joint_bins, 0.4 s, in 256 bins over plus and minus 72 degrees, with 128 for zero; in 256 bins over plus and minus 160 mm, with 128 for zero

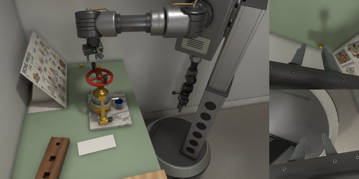R joints 5 8 -116 26 6 -5 -93, 82 -174 397, 3 23 -97, 47 -86 -19, 40. L joints 86 34 -112 91 -42 -12 -71, 619 204 894, 34 -25 -91, 57 82 -1, 42. Torso joints 798. Base. Camera -90 1000 1572, 34 -67 -66, -87 -49 6

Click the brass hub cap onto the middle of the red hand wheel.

128 128 128 127 128 128 128 92 112 108 131 96 140 108 151 97 128 128 128 128
